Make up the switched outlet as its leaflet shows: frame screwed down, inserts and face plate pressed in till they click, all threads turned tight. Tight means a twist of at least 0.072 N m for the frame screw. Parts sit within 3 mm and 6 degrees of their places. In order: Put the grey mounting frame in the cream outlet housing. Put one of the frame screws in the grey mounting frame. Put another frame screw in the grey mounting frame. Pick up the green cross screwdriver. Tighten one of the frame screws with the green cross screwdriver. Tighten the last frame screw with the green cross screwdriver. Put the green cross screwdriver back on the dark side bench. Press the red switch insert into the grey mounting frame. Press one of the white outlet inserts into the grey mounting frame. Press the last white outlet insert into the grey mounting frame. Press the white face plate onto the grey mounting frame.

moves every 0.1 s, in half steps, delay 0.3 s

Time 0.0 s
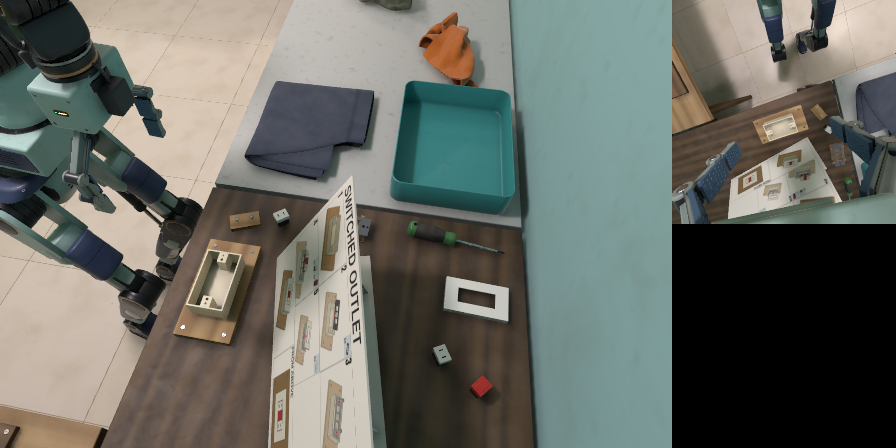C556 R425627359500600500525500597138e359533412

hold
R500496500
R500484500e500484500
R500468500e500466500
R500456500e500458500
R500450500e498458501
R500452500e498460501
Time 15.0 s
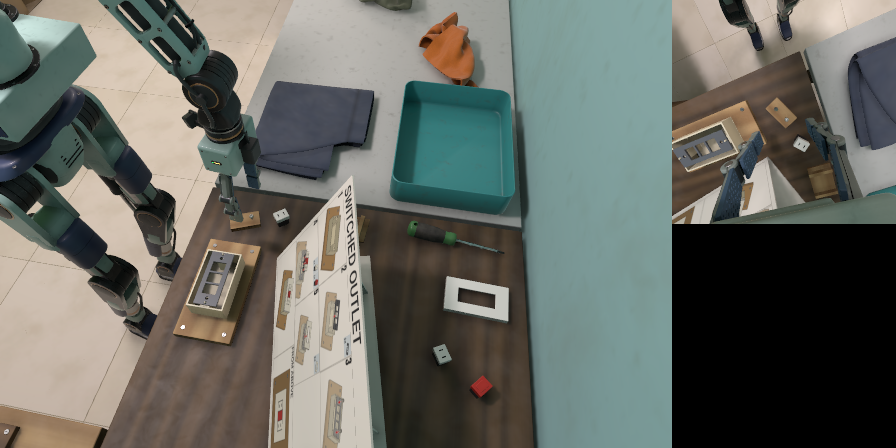C556 R453679386500600500526500597075e403537395

R500518500
hold
hold
hold
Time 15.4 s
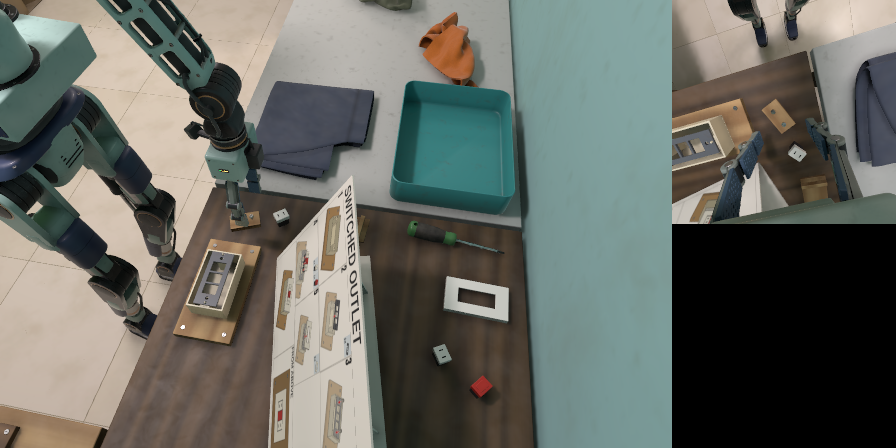C556 R453686387500600500519500598076e407541394

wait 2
R497508499500500500460
R497516499500500500460
R497520499500500500460
R500520500499500498460
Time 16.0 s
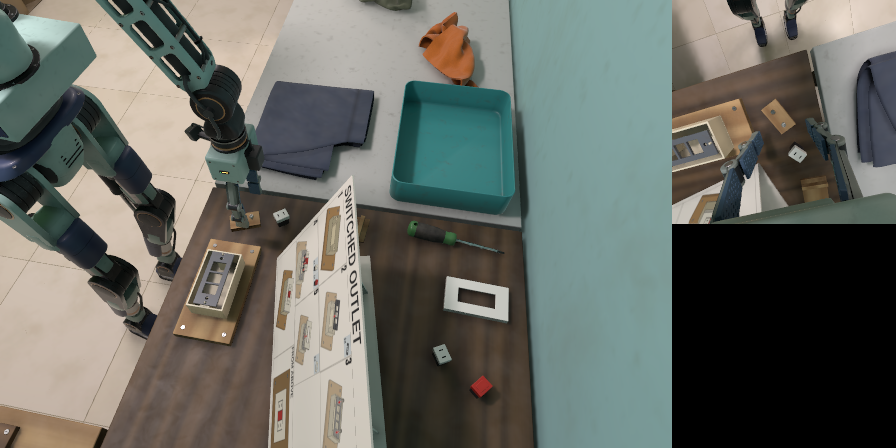C556 R453686386500600500519500598075e407542394

R500520500500500500463
R498518501
R500514500
R500512500
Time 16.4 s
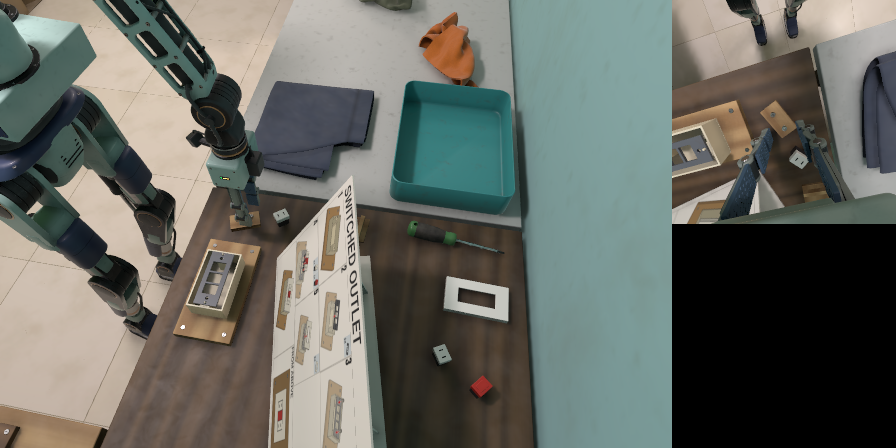C556 R453691386500600500519500598029e409545393

hold
hold
R500498500499500498480
R500500500
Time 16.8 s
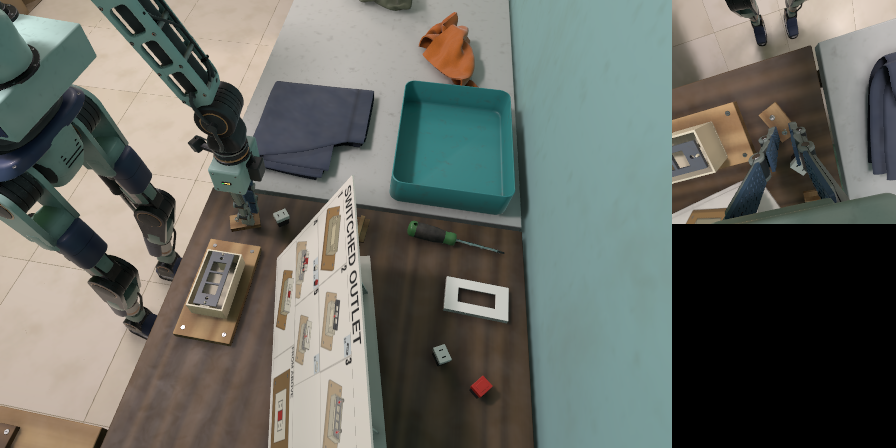C556 R453693386500600500519500598020e410546393

hold
hold
hold
hold
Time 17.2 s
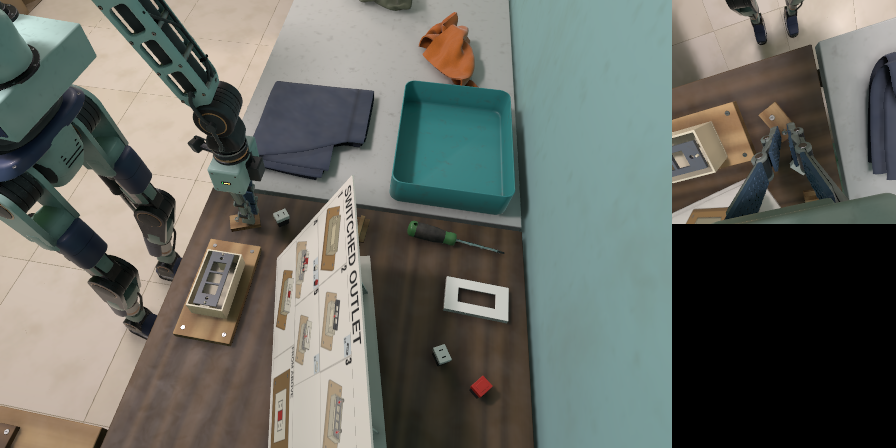C556 R453693386500600499519500598008e410546393

hold
hold
R500486500
R500468500
R500442500500498500500
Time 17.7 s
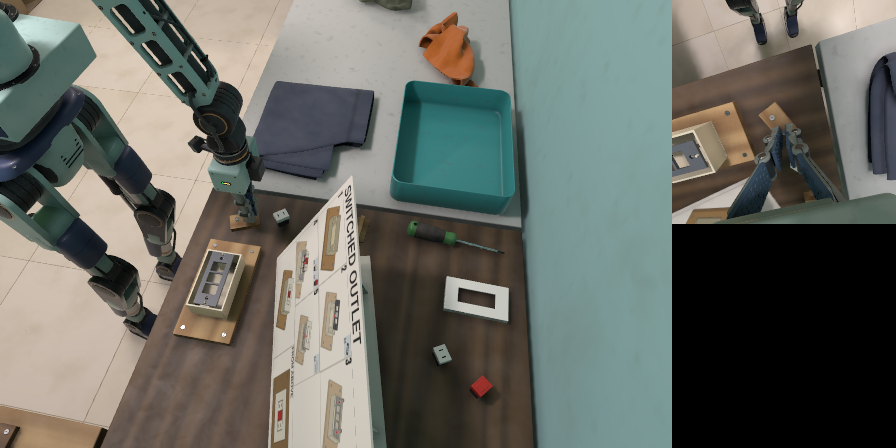C556 R453693386500600499519500598007e410546393

R499422498501494502500
R496424490501476502500
R496438482500456500500
R492466475501442502500
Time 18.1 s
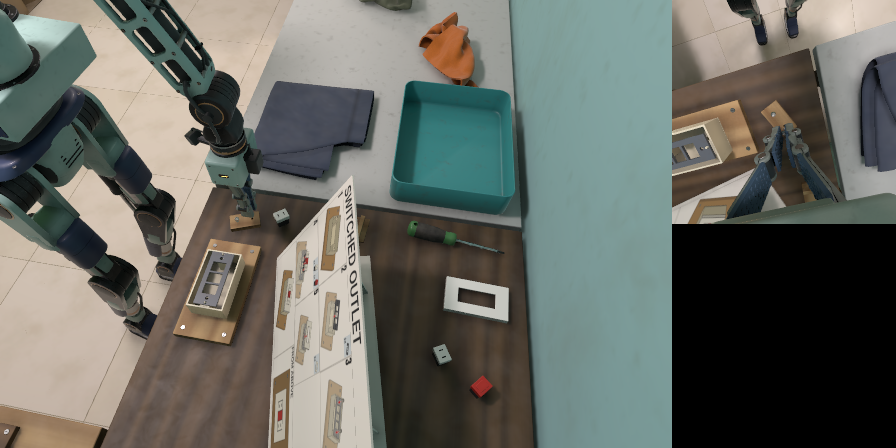C556 R453686386501600499519501598007e407541394

R489488471501432502500
R490500469500428500500
R493500469500428500500e476510454
R491500470500430500500
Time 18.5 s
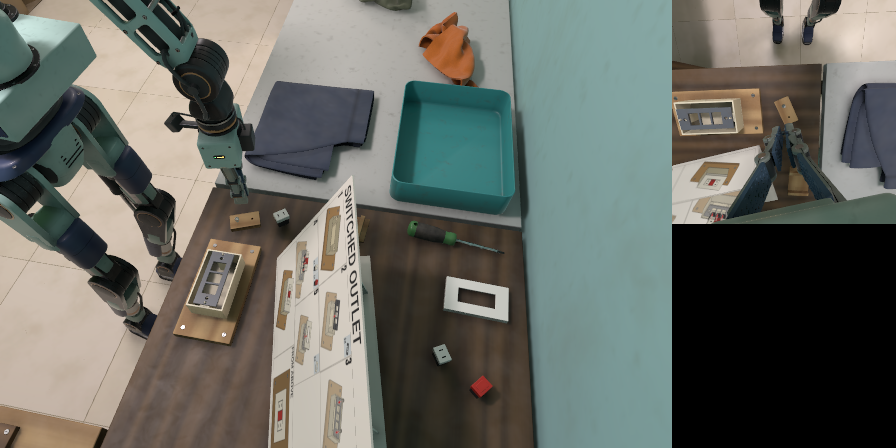C556 R451673382500600500482500598007e397534389

R491500470500430500500
R491500470500428500500
R491500470500428500500
R491500470500430500500
